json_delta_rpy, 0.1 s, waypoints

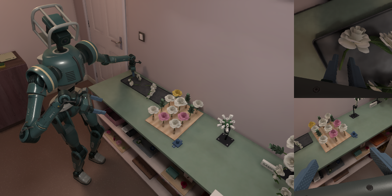R 439 -176 412, 63 59 -51, 68 -73 0, 110. L 158 747 42, 3 6 -100, 58 -82 -3, 20. Base. Camera 1014 -863 1147, -31 73 -61, 91 41 2

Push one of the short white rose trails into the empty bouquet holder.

{"right": {"position": {"x": -0.2, "y": -0.6, "z": -0.5}, "rotation": {"roll": -0.1, "pitch": -0.4, "yaw": -0.4}}, "left": {"position": {"x": 0.2, "y": 1.0, "z": -8.4}, "rotation": {"roll": -0.1, "pitch": 0.1, "yaw": -1.8}}}
